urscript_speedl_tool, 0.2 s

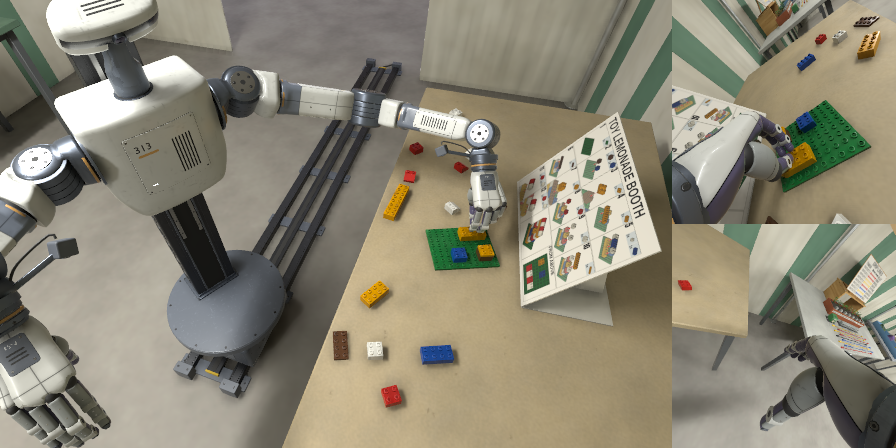R -370 565 188, 0 100 0, 64 0 -77, 96, tips 15 -12 123, 21 106 124, 4 106 125, -13 107 122, -28 104 102. L 323 785 659, 0 99 -14, -5 14 99, 0, tips 15 -40 123, 23 -56 125, 6 -55 124, -10 -40 65, -21 -39 59. Base. Camera 838, -3 76 65, 100 3 0

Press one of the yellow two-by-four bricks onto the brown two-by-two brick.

speedl(in_tool([0.000, 0.000, 0.000, 0.00, 0.00, 0.00]), a=5) # right
rq_move(0) # right
set_thumb([0.000, 0.000, 0.000]) # right
set_index([0.000, 0.000, 0.000]) # right
set_middle([0.000, 0.000, 0.000]) # right
set_ring([0.000, 0.000, 0.000]) # right
set_little([0.000, 0.000, 0.000]) # right
speedl(in_tool([0.000, 0.000, 0.002, 0.00, 0.00, 0.00]), a=5) # left
rq_move(233) # left
set_thumb([0.000, 0.000, 0.000]) # left
set_index([0.000, 0.000, 0.000]) # left
set_middle([0.000, 0.000, 0.000]) # left
set_ring([0.000, 0.000, 0.000]) # left
set_little([-0.001, 0.000, 0.005]) # left
set_base([0.000, 0.000, 0.00])
